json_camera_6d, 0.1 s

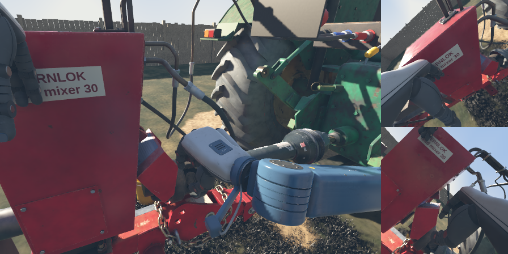R -11 107 548, -30 44 85, -48 -84 26, 28, tips 29 14 176, 30 77 178, 8 49 108, -12 40 107, -26 42 123. L -281 -29 336, -1 91 41, 42 38 -82, 136, tips 21 16 175, 30 -149 177, 6 -149 178, -18 -150 173, -40 -147 146. Camera 1256, 1 -91 -42
{"right": {"position": [-0.011, 0.107, 0.548], "rotation": [-0.821, 0.330, -0.466, -0.483, -0.836, 0.259], "gripper": 0.028, "thumb": [0.029, 0.014, 0.176], "index": [0.030, 0.077, 0.178], "middle": [0.008, 0.049, 0.108], "ring": [-0.012, 0.040, 0.107], "little": [-0.026, 0.042, 0.123]}, "left": {"position": [-0.281, -0.029, 0.336], "rotation": [0.906, -0.164, 0.391, 0.424, 0.381, -0.822], "gripper": 0.136, "thumb": [0.021, 0.016, 0.175], "index": [0.030, -0.149, 0.177], "middle": [0.006, -0.149, 0.178], "ring": [-0.018, -0.150, 0.173], "little": [-0.040, -0.147, 0.146]}}

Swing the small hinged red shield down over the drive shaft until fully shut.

{"right": {"position": [-0.053, 0.098, 0.570], "rotation": [-0.807, 0.351, -0.475, -0.469, -0.869, 0.155], "gripper": 0.028, "thumb": [0.029, 0.014, 0.176], "index": [0.030, 0.077, 0.178], "middle": [0.008, 0.049, 0.108], "ring": [-0.012, 0.042, 0.103], "little": [-0.023, 0.041, 0.118]}, "left": {"position": [-0.281, -0.029, 0.336], "rotation": [0.906, -0.165, 0.390, 0.423, 0.382, -0.822], "gripper": 0.136, "thumb": [0.021, 0.016, 0.175], "index": [0.030, -0.149, 0.177], "middle": [0.006, -0.149, 0.178], "ring": [-0.018, -0.150, 0.173], "little": [-0.040, -0.147, 0.146]}}
